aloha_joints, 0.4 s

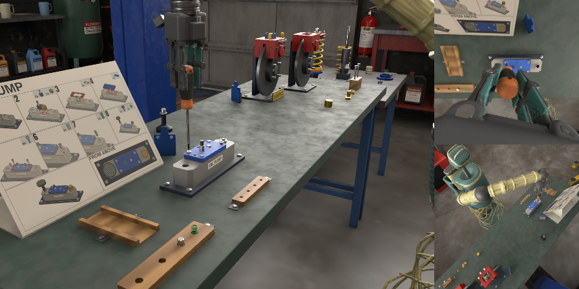R joints 127 -2 63 72 134 80 86, 751 234 250, 1 -1 -100, -43 -90 0, 31. Torso joints 469. Camera 326 1094 453, 35 -87 -36, -93 -38 0
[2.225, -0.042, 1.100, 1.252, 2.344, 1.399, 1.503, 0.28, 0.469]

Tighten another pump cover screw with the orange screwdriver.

[2.132, -0.002, 1.245, 1.253, 2.200, 1.476, 0.714, 0.20, 0.469]
